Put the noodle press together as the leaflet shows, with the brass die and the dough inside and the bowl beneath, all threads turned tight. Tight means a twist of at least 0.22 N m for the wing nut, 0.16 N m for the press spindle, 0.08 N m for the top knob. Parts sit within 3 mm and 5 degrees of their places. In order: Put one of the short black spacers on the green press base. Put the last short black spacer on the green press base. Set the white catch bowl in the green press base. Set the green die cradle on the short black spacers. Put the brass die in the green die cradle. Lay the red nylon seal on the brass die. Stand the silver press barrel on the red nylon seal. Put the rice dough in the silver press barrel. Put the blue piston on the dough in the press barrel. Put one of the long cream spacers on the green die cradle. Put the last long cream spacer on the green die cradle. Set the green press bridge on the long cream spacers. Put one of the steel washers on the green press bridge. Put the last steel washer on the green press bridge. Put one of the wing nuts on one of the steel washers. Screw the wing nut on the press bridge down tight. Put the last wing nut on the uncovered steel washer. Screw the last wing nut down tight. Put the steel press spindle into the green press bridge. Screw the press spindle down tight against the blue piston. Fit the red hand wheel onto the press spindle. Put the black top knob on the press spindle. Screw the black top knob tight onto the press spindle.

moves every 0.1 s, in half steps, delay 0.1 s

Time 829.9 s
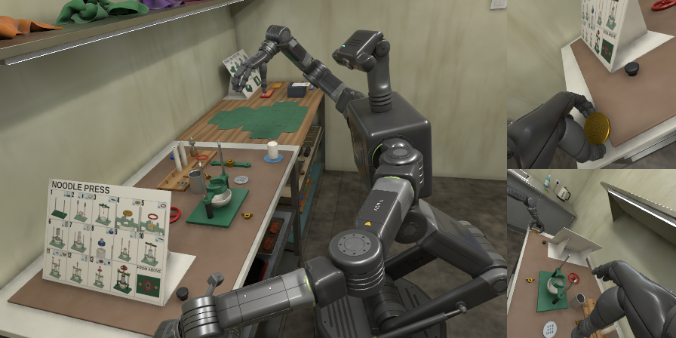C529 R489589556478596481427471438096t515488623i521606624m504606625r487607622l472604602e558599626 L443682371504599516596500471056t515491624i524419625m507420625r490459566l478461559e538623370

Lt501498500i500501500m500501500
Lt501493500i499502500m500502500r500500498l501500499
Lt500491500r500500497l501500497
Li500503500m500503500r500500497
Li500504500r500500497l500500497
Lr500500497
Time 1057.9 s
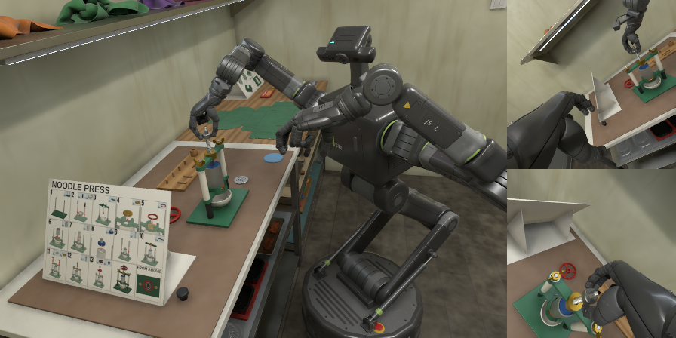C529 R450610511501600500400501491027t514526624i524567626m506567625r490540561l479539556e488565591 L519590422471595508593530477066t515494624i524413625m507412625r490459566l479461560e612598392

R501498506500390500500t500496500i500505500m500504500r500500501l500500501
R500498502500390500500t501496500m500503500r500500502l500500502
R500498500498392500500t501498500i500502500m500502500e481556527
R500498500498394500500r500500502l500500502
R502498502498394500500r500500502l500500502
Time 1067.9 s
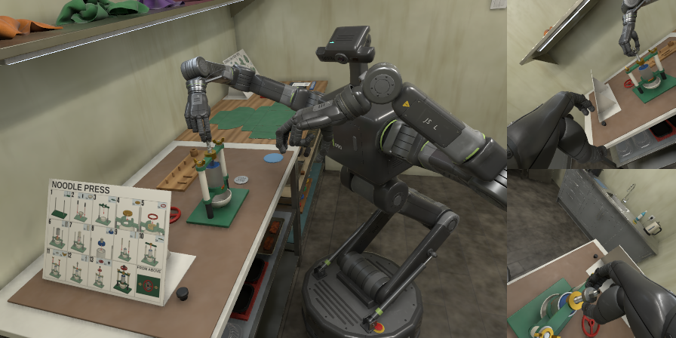C529 R450611512500600501495501400023t514529624i524567626m507567626r490540564l479539558e478589600 L519590423471596507593530477066t515494624i524413625m507412625r490459566l479461560e612598392

R502498500498608502500t503517495i498490497m499489496r500500497
R502498500500606502500m500490497l500500498
R500498500500606500500r500500497l500500498e516442472
R500498500500610500500i499491498l500500498
R500498502500612502500t501509498i500496499m500496498r500500499l500500499
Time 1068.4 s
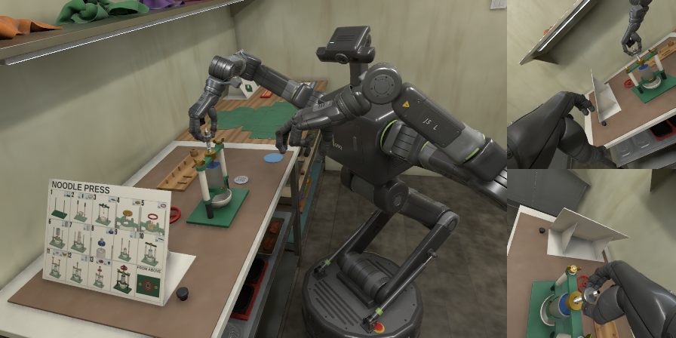C529 R450612512501600500415501447022t515528624i523566625m506565625r490540560l479540554e484578603 L519589423471596507593530477066t515494624i524413625m507412625r490459566l479461560e612598392

R500498502500612502500t500501500i500501500m499500500r500500502l500500501e509438416
R500496502500564502500t500499500m500501500r500500502
R500496502502480500500t500499500i499502500m500502500
R501498504500416498500t501499500i500503500m500502500
R501500506500392500500t501498500i500503500m500503500e492560574
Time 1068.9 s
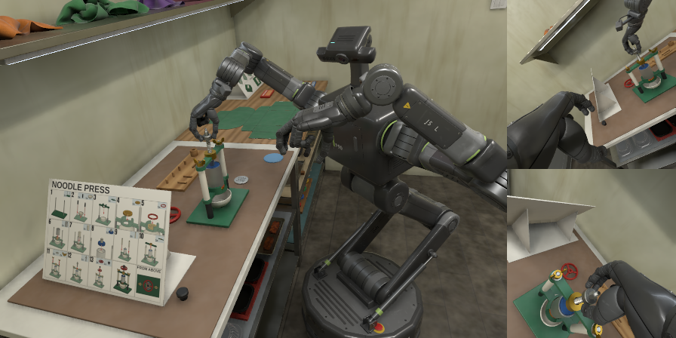C529 R450612511500600500401500484027t514526625i523567625m506568625r490540561l479540555e486569593 L519590422471595508593530477066t515494624i524413625m507412625r490459566l479461560e612598392

R501500504500388500500t500497500m500503500
R502498500498388500500i500501500r500500501l501500501
R502498500498394498500i500501500r500500502l501499502
R500498500498394500500m500501500l500499503e479540497
R500498502498392500500i500501500r500500502
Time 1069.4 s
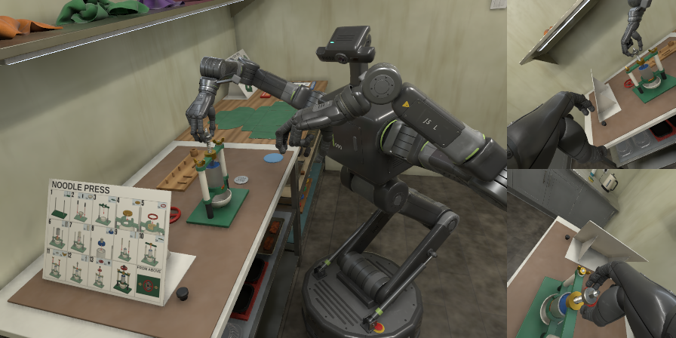C529 R450612512500600501457501410033t514523625i524570625m506571625r491540563l479539556e482584605 L519590423471595507593530477066t515494624i524413625m507412625r490459566l479461560e612598392

R502496502498392498500r500500502l500500502
R502498502500390498500t501506500i500496500m500495500r500501503l500500502e465520434
R502498500500388500500t501507500i500495500
R504498499498404500500i500495500m500495500
R504498501498446498500t500501500i500495500m500494500
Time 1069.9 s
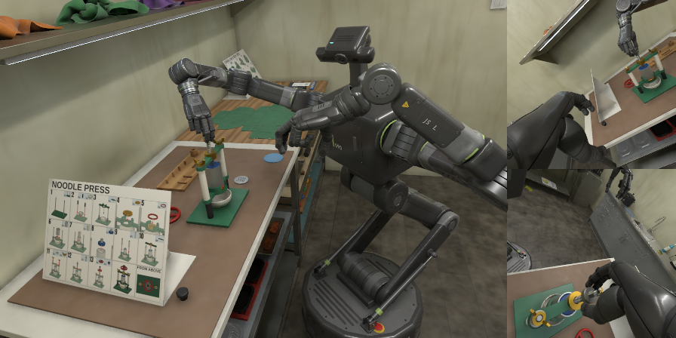C529 R450612512500600500551500414026t515527625i524567625m506567626r491540566l479539559e475590593 L518590423471596507593530477066t515494624i524413625m507412625r490459566l479461560e612598392

R502498502500482500500i500499500m500494500
Rt499508498i500498499m500498499
Rt500515496i499496498m500496497r499500497l500501498
R500500502500502500500t500516496i499495499l501500497
R502498502500536500500i499494499m500494498r500500497l501501497e511492533
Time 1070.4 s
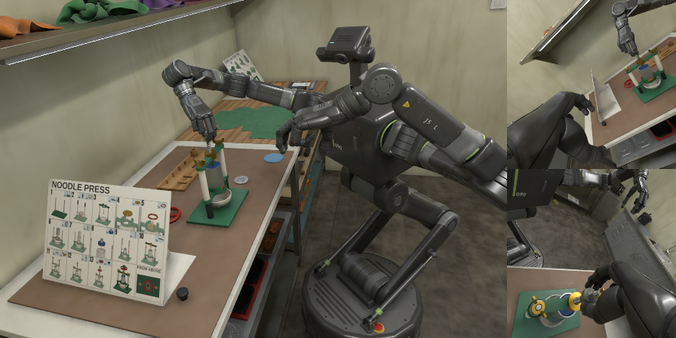C529 R450612512500600500563500422023t516527625i524566625m506565625r490541565l478539558e473591587 L519589423471595507593530477066t515494624i524413625m507412625r490459566l479461560e612598392

R502498502502578500500m500494498r500500497l501501498
R502498502500604502500t500515496l501500498
R500498502500610502500t501516495i499493498m500492497r500500497l500500498e536482574
R500498502498610500500l500500498
R500498500498608500500t502518495i499492498m500491497r500501497l500500498
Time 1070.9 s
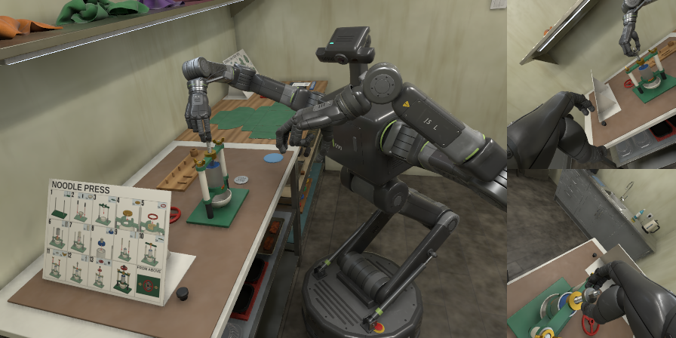C529 R450612512500600501493501400023t515528624i524566625m506566625r490540560l479540555e479589601 L519589423471595507593530477066t515494624i524413625m507412625r490459566l479461560e612598392

R500498500500608500500l500501498e528454514
R500498502500606500500r500501497l500501498
R500498502500608500500
R500498502500610500500e511440450
R500498502500612502500t501508498i499496499m500496498
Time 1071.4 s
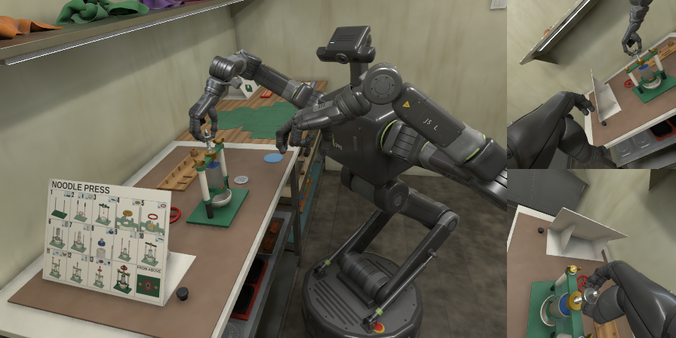C529 R450612512501600500414501448022t516528625i524565625m506566625r490541557l478541552e485578603 L519590423471595507593530477066t515494624i524413625m507412625r490459566l479461560e612598392

R500498502500610502500t500499500i499500500m500501500r500500501l500500501e510436414
R500498502500556500500i500501500
R500498502500472500500t500499500i500502500m500502500
R501498504500410498500t500499500i500503500m500502500e493548570
R501498506500390500500t500497500i500504500m500503500
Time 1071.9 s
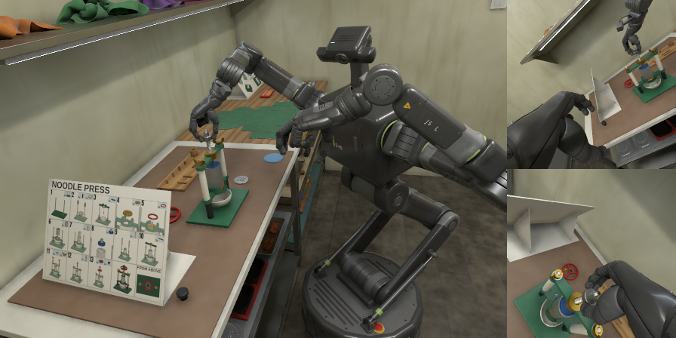C529 R450612511500600500402500483027t516525625i524567625m506568626r490541558l478541552e486569593 L519590422471595508593530477066t515494624i524413625m507412625r490459566l479461560e612598392

R501498504498388500500t499496500i500504500m500504500r500499502l501499502
R502498500498392500500r500498503l501499504
R502498500498392500500t500499500r500499506l500500503e485550520
R502498500498392498500l500500503
R502496502498392498500
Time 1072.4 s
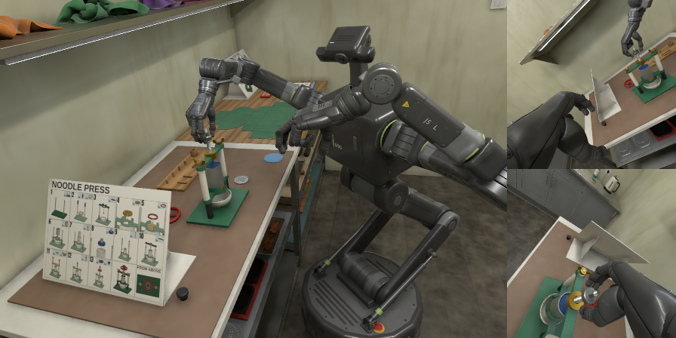C529 R450612512500600501459501409035t515522625i524571625m506572626r490540562l478540556e483583605 L519589423471595507593530477066t515494624i524413625m507412625r490459566l479461560e612598392

R502498500498392498500r500500502l500500502
R500498500498390500500t500507500i500495500m500494500r500500502l500499503e465520434
R502498500498388500500
R504496499498428500500t500506500i500495500m500494500
R502498502500512500500t500501500i500494500m500494500e505492509
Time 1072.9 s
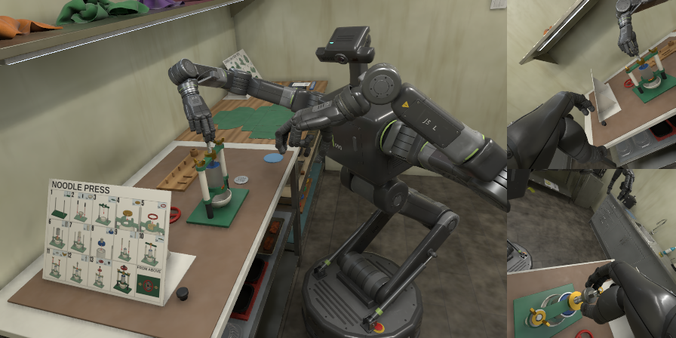C529 R450612512500600500551500414026t516526625i524567626m506567626r490540566l478539560e475590593 L518590423471596507593530477066t515494624i524413625m507412625r490459566l479461560e612598392

R503498504502580500500t499502499i500494500m500500499
R503498506500608500500t499506498i499498499m500498499
R501500504500612500500t501512497i499497498m500494497r500500499l501500498e535480562
R498500502500612502500t503518495i498494497m499490496r500500497l501500497
R500498500500608502500t503519495i498491498m499488496
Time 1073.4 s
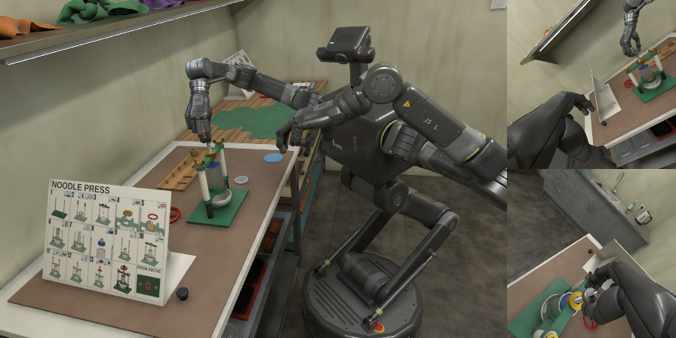C529 R450612512501600501482501402023t515528624i524565625m507567626r490540565l479539559e480588603 L519589423471595507593530477066t515494624i524413625m507412625r490459566l479461560e612598392

R500498500498606502500i498491498r500500497l501500497e525452503
R500498502498608502500r500500497
R500498502500610502500m500490497l500500498e517436461
R500498502500610500500t501512497i499494499m500494498
R500498502500612500500t500503499i500498499m500498499r500500501l500500501e513432419
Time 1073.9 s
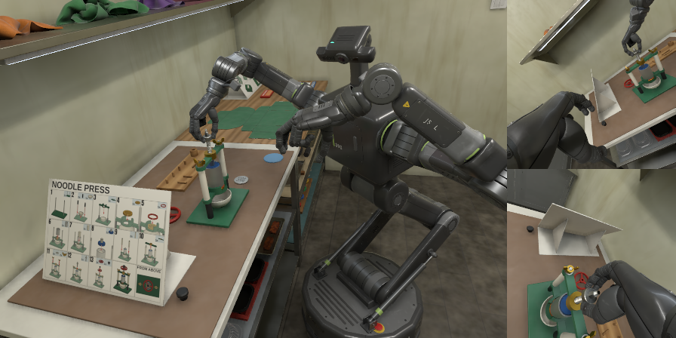C529 R450612512500600500409500459022t516528625i524565625m506565626r491540561l479539555e486575602 L519590423471596507593530477066t515494624i524413625m507412625r490459566l479461560e612598392

R500498502500586500500t500499500i500501500m500501500
R500498502500506500500t500499500m500501500
R501498504500430500500t500499500i500502500m500502500
R501498506498394500500t500498500i500503500m500502500e491560578
R501498504498388500500t499496500i500505500m500505500r500500501l500500501
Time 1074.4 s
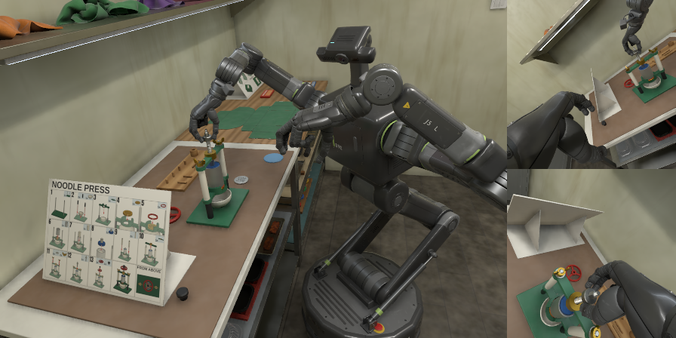C529 R450612512500600501404500471027t516525625i524567625m506567626r491540562l479539556e486570595 L519590423471595507593530477066t515494624i524413625m507412625r490459566l479461560e612598392

R502498500498390500500r500500502l500500502
R502498500498390500500t499498500i500502500
R502498500498392500500r500500502l500500502
R502498502498392500500
R502498502498392498500r499500502
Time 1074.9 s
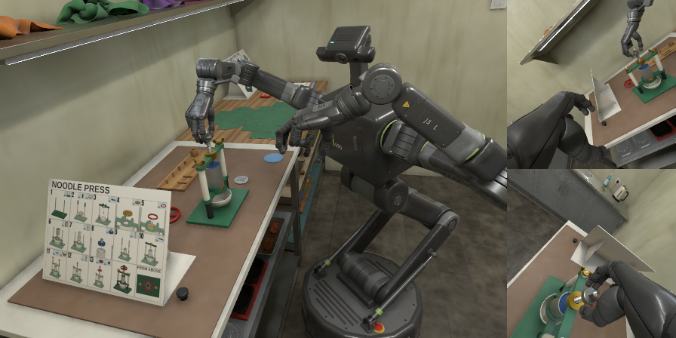C529 R450612512500600501470501405035t515522625i524571626m506572626r491540565l479539559e482585605 L519590423471595507593530477066t515494624i524413625m507412625r490459566l479461560e612598392

R502496500498390498500t500505500i500497500m500496500l500500501
R502498500498388498500t500506500i500494500m500494500
R502498500500396500500t500506500m500494500r500501500
R502498500500432500500t500506500i500494500m500494500e484502440
R502498502500472500500t500502499i500498499m500498499
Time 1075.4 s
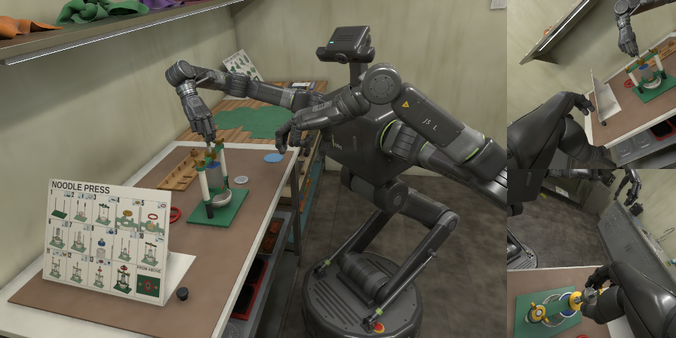C529 R450612512500600500559500419026t516526625i524567626m506566626r490540566l478539560e473592590 L518590423471596507593530477066t515494624i524413625m507412625r490459566l479461560e612598392

Rt499509497i499496499m500497498r500500499l500500499
R503498504t500516495i499494498m500494497r500500497l501500497
Rt501519495i499492498m500492497
R502496502500524500500t501518495i499491498r500500497l501501497
R502498502500566502500m500491497r500500497l501500498
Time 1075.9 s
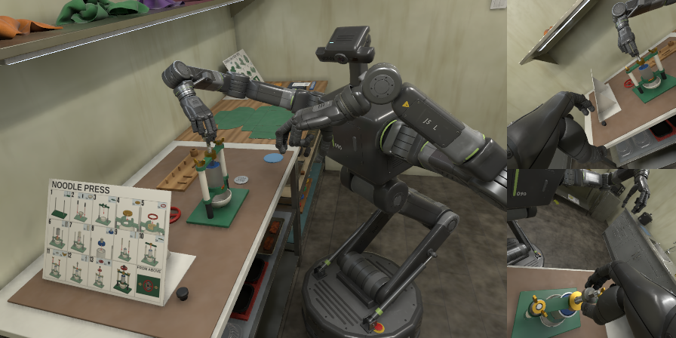C529 R450613512500600500562500422023t515528624i524565625m506565625r490540563l479539557e473592587 L519590423471596507593530477066t515494624i524413625m507412625r490459566l479461560e612598392

R502498502500598502500m500492497l500500498e529488579
R502498502500610500500r500500497l500500498
R500498502500612500500
R500498500500608500500t503518495r500501497l500501498e532470542
R500498500500608502500
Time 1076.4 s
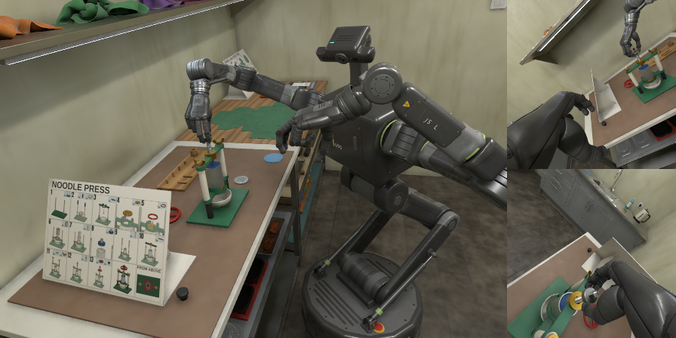C529 R450613512500600501479501402022t514528624i524565626m506566625r490540559l479540554e479589603 L519589423471595507593530477066t515494624i524413625m507412625r490459566l479461560e612598392

R500498502500606502500
R500498502500608502500r500501498l500501498e517446479
R500498502500610500500
R500498502500612500500t501511497i499495498m500495498r500501499l500500499
R500498502500612500500t500502500i500499500m500499500r500500501l500499501e507436420
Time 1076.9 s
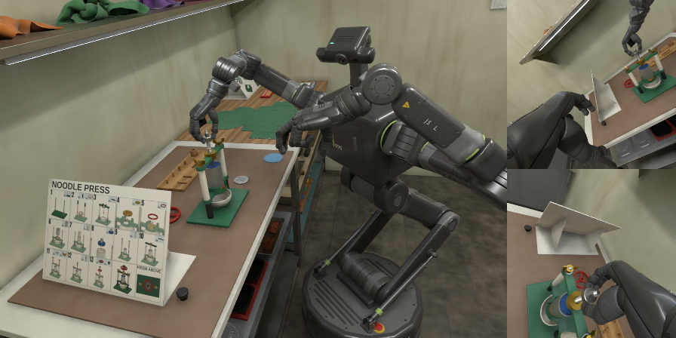C529 R450613512501600500408501461023t515528624i524565626m506565625r490542556l478542551e484577601 L519590423471596507593530477066t515494624i524413625m507412625r490459566l479461560e612598392

R500498502500580502500t500499500i500501500m500501500r500499501
R500496502500498502500t500499500i500502500m500502500r500499501
R501498504500424500500t501499500i500502500m500502500
R501498506500392498500t500498500i500503500m500503500e494558577
R501500504498388498500t500496500i500505500m500504500r500500502l501500502
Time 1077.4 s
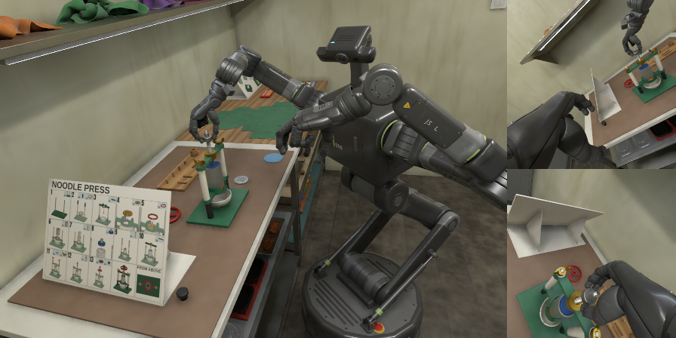C529 R450613512500600501405500469028t515525625i525567626m506568626r490541557l478541552e485572596 L519590423471595507593530477066t515494624i524413625m507412625r490459566l479461560e612598392

R502498500498390500500i499504500r500499504l501498503
R502498500498392500500t500499500l501499505
R502496500498392500500r500500506e482542502
R502496500498392498500r499501504l500500503
R502496500498390498500r499501503
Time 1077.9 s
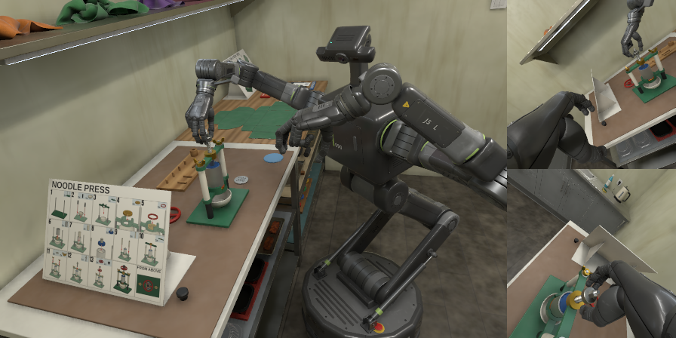C529 R450613512500600501471501404034t515522625i524572626m506571626r491540564l479539557e481586605 L519590423471596507593530477066t515494624i524413625m507412625r490459566l479461560e612598392

R502498500498388498500t500505500i500496500m500496500r500500502l500500502e466524440
R502498502498388500500t500506500i500494500m500494500
R502498502498410500500t500506500i500494500
R502498500500486500500t500506500i500494500m500494500e499498490
R502498502500564500500t500502499i500498499m500499499
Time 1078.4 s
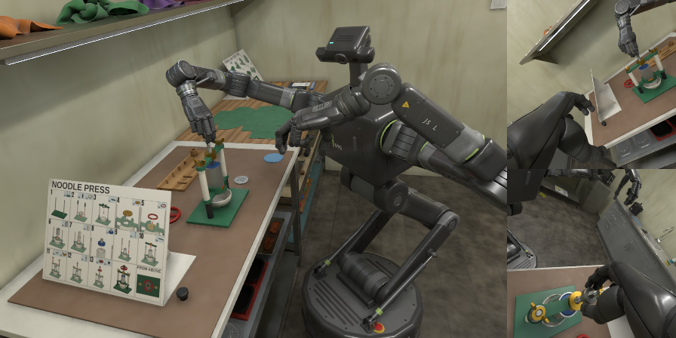C529 R450613512500600500555500416025t515526625i524567626m506566626r490540566l479539560e474592590 L518590423471596507593530477066t515494624i524413625m507412625r490459566l479461560e612598392

R503498506500604500500t500510497i499497498m500497498r500500499l500500499
R503500504500610500500t502516495i499494498m500494497r500500497l501500497e535480566
R500498500500610500500t503518495i499491498m500490497
R502498500498608502500m500490497r500500497l501501497
R502498500498606502500t503517495r500500497l501500498e525456509
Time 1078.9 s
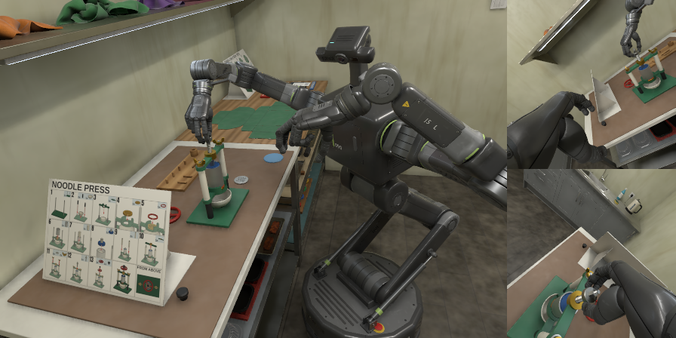C529 R450613512501600501468501405023t514528624i524566625m506566625r490540563l479539557e481587604 L519589423471596507593530477066t515494624i524413625m507412625r490459566l479461560e612598392

R502498500500606502500r500500497l500500498
R500498500500608500500t504517495r500500497l500500498
R500498500500612500500t503514496i498493498m500493497e510434440
R500498502502612502500t501505499i499497499m500497499r500500501l501500500
R500496502502602502500t499500500i500501500m500501500l500500501
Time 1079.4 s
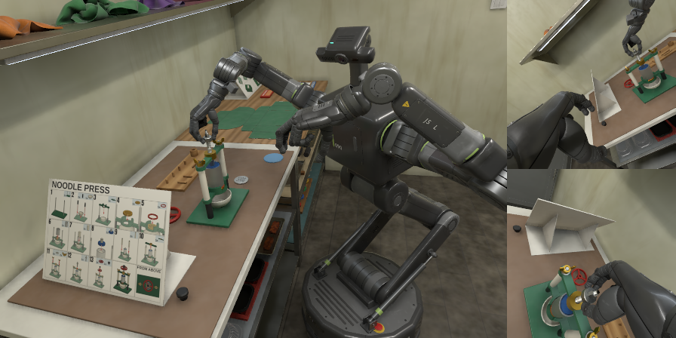C529 R450613512501600499404501472023t515527624i524565625m506565625r491540560l479540554e485575600 L519589423471595507593530477066t515494624i524413625m507412625r490459566l479461560e612598392

R500496502502532502500t499499500i500501500m500502500
R500498502500450500500t500499500i500502500m500502500l500500501e499522538
R501498504500402500500t501499500i500503500m500502500
R501498506500390500500t501497500i500505500m500504500r500500501
R503500504500390500500t500496500r500500502l500500502
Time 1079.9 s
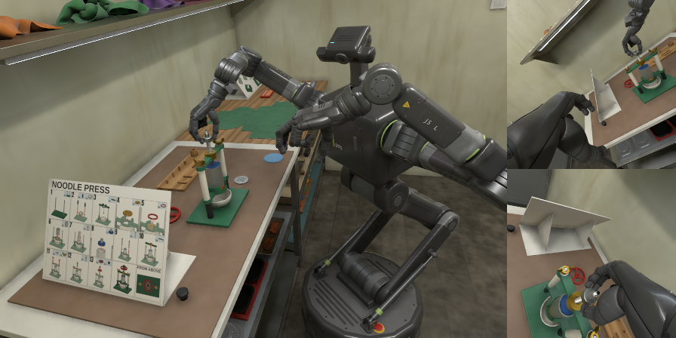C529 R450613512500600501409500458029t514525625i524568625m506568626r491540561l479540555e485573598 L519589423471595507593530477066t515494624i524413625m507412625r490459566l479461560e612598392

R502498500498390500500t500498500l500499502
R500496500498392500500r500500502l500499502
R500498500498392498500r500500502l500500502
R502498502498392498500i499500500l500500502
R502498502498390498500t501503500i499499500m500498500r499500502
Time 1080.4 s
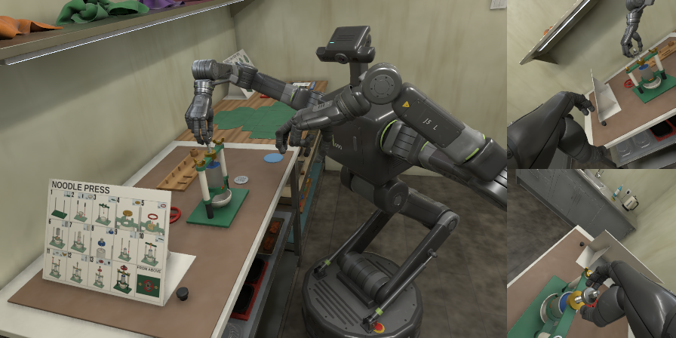C529 R450613512500600501483501402034t514522625i524572625m506571626r491540565l479539558e480588605 L519590423471595507593530477066t515494624i524413625m507412625r490459566l479461560e612598392

R502498502498388500500t501506500i500495500m500495500
R502498500500388500500t500506500i500495500m500495500e468510412
R502498500500420500500t500505500i500495500m500494500
R504498499500462500500t500501500i500495500m500499500
Ri500499500m500499500
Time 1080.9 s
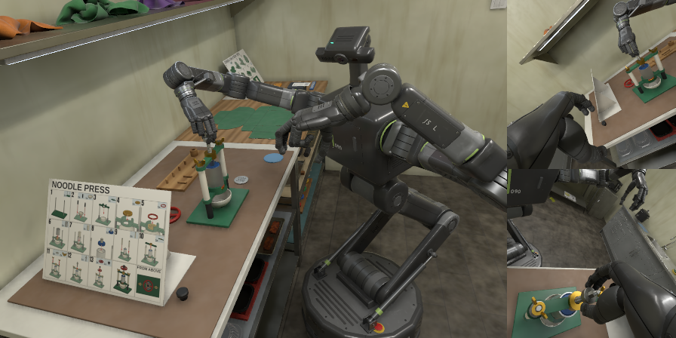C529 R450613512500600500562500422025t516526625i524567626m506566626r490540566l478539559e473593588 L518590422471596507593530477066t515494624i524413625m507412625r490459566l479461560e612598392

Rt500509497i499497499m500497498r500501499
Rt501517495i499495498m500493497r500500497l501500497
R500498502500514500500t501520494i499492497m500491496
R500498502500554500500i499492498r500500497
R502498502500592500500t501518495r500500497l501501497e526488575
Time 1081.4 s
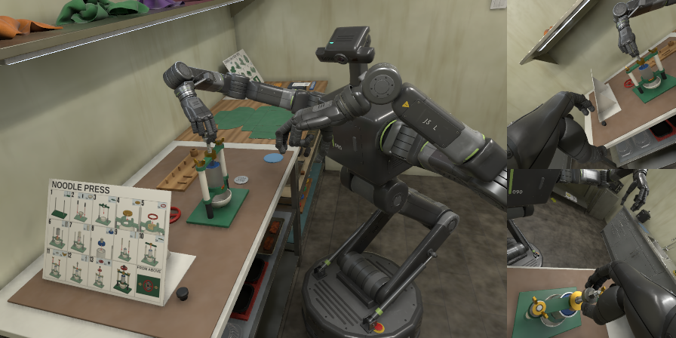C529 R450613512500600500557500418023t515528624i524565625m507565625r490540563l479539557e473593588 L519590423471595507593530477066t515494624i524413625m507412625r490459566l479461560e612598392

R502498502500608500500m499492497
R500498502500610500500t502518495r500500497
R500498500500608502500m499491497r500501497l500500498
R500498500500608502500e528464528
R500498502498606500500r500501498l500500498
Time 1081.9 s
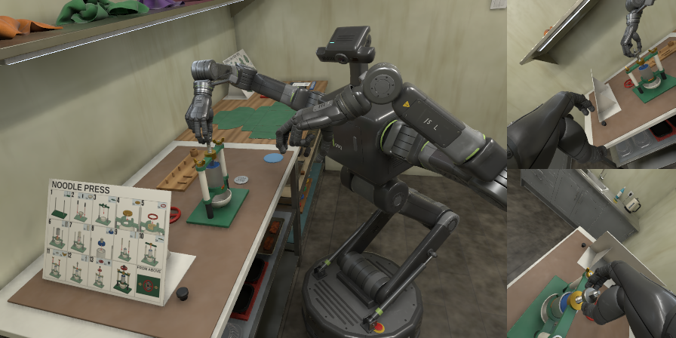C529 R450614512500600501467501406022t515528624i524565625m506565625r490540559l479540553e480589604 L519589423471595507593530477066t515494624i524413625m507412625r490459566l479461560e612598392

R500498502498606500500
R500498502500608500500e511442462
R500498502500612500500t501513496i499494498m500494498r500501499l500501499
R500498502500612502500t500505499i500498499m500498499r500501500l500501500
R500496502500596502500t500499500i500501500m500501500r500500501l500500501e506446423
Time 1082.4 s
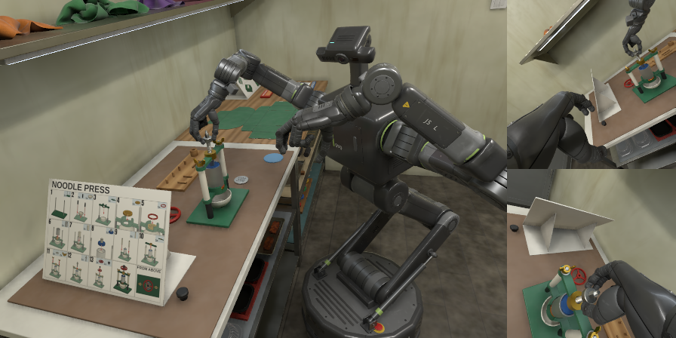C529 R450614512500600500403500474023t515528624i524565625m506566625r490541557l478540552e484576599 L519590423471596507593530477066t515494624i524413625m507412625r490459566l479461560e612598392

R500496502500524500500t500499500i500502500m500501500r500499501l500499501
R501498504500444500500t501499500i500502500m500502500
R501500506500398498500t501499500i500503500m500502500
R501498506500390500500t500496500i500504500m500504500e497558567
R500498502498388500500m500503500
